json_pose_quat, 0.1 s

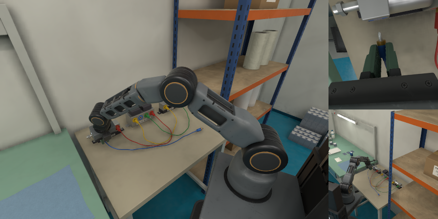R 678 67 859, 32 -16 -93, -41 -91 2, 13. Base. Camera 162 456 1383, 38 -76 -53, -89 -45 -1
{"arm": {"position": [0.678, 0.067, 0.859], "rotation": [0.046, 0.962, -0.204, 0.178], "gripper": 0.013}, "base": [0.000, 0.000, 0.000]}

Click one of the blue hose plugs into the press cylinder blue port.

{"arm": {"rotation": [0.046, 0.962, -0.203, 0.178], "gripper": 0.000}}
